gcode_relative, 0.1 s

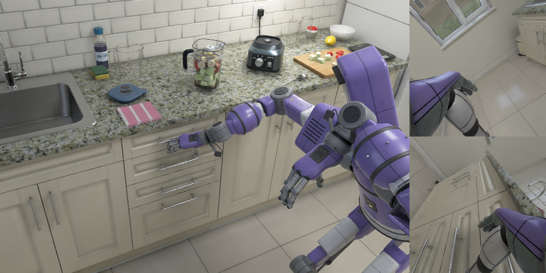R 427 -640 759, 1 -53 -85, 93 -30 21, 96, tips 15 -12 123, 21 106 124, 4 106 125, -11 108 121. L 414 39 1104, 0 0 -100, -100 0 0, 96, tips 15 12 123, 21 -106 124, 4 -106 125, -13 -107 122. Camera 983 548 1762, -40 -72 -57, -89 46 4

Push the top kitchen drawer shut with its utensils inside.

G4 P0
